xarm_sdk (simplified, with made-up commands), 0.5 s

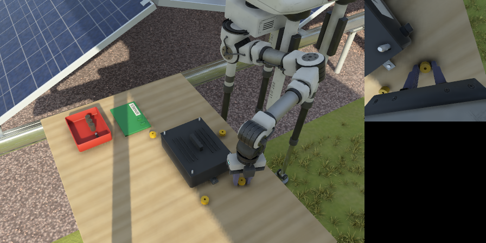R 546 462 17, 1 0 -100, -93 37 -1, 32. Base. Camera 1036 902 914, -36 -61 -70, -86 51 0
arm.set_servo_cartesian([546.3, 462.2, 16.7, -179.7, 0.1, -111.7])
arm.set_gripper_position(250)
base.move(0.0, 0.0, 0.0)

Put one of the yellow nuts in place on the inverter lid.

arm.set_servo_cartesian([546.3, 462.1, 30.7, -179.7, 0.1, -111.3])
arm.set_gripper_position(102)
base.move(-0.2, 0.1, 0.0)
